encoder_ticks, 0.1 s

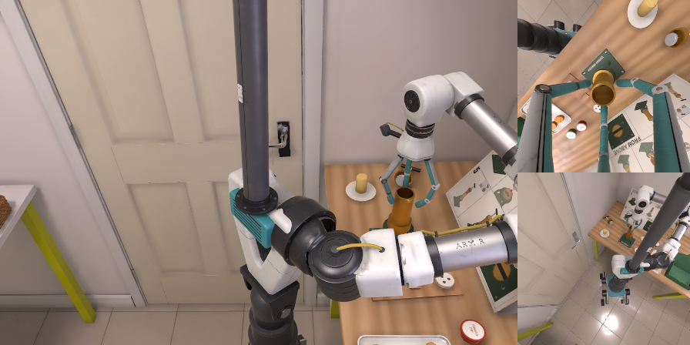R joints 109 41 -81 115 -70 102 -82, 378 -92 200, 0 0 -100, 94 -35 0, 58, tips 0 -35 199, 31 18 199, -30 18 200. Torso joints 325. Base. Camera -338 -556 985, 40 65 -65, 81 -58 -7
3293,2518,1130,3359,1251,3214,1111,58,0,-35,199,31,18,199,-30,18,200,325,0,0,2048

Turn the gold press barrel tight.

3276,2515,1148,3358,1244,3226,678,54,0,-32,199,28,16,199,-27,16,199,326,0,0,2048
